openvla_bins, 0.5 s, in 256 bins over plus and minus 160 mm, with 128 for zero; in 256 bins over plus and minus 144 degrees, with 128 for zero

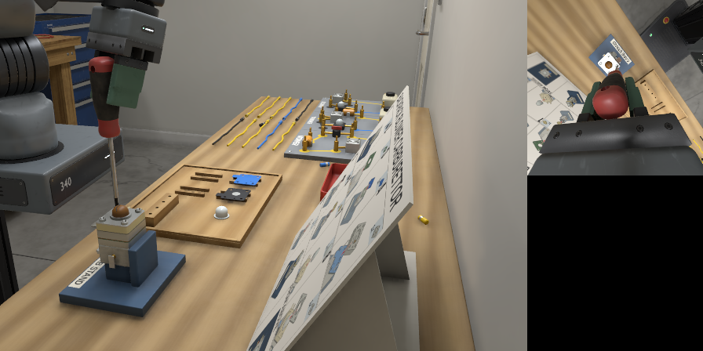R -191 -104 651, -23 96 15, -70 -27 67, 33. Base. Camera 1221, 1 -93 -36

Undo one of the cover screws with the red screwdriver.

118 128 128 129 78 109 0 128 128 128
